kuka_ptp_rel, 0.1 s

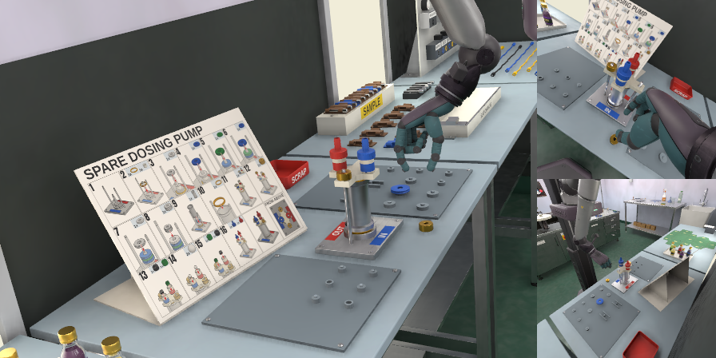R joints 11 79 -18 118 -47 -65 26, 377 -55 944, -4 28 -96, 99 15 0, 19, tips 15 23 124, 16 71 126, 6 44 74, -10 41 66, -21 39 59. Torso joints 976. Base. Camera -12 1119 1369, 50 -80 -32, -86 -49 -13

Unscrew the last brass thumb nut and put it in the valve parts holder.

PTP_REL {A1 -6.03, A2 -3.87, A3 1.75, A4 3.11, A5 11.92, A6 3.49, A7 -1.46}
GRIP(20.8)
